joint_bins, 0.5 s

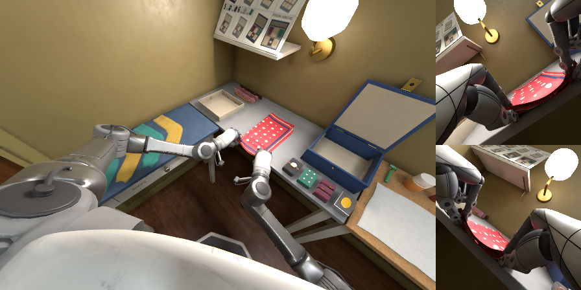R joints 6 14 -50 104 -61 -60 77, 569 -59 22, 69 -5 -73, 72 -5 69, 0, tips 17 41 136, 18 55 136, 7 49 67, -11 46 60. L joints 45 47 -83 94 -63 -33 130, 636 49 23, 57 -40 -72, -59 41 -69, 0, tips 17 -40 135, 18 -55 135, 7 -48 68, -11 -47 60. Torso joints 691. Base. Camera 127 22 604, 60 17 -78, 28 -96 0

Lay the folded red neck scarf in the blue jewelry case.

152 128 143 161 183 102 74 0 128 128 128 128 128 128 128 128 128 128 128 128 170 135 112 150 203 126 86 0 128 128 128 128 128 128 128 128 128 128 128 128 127 128 128 128
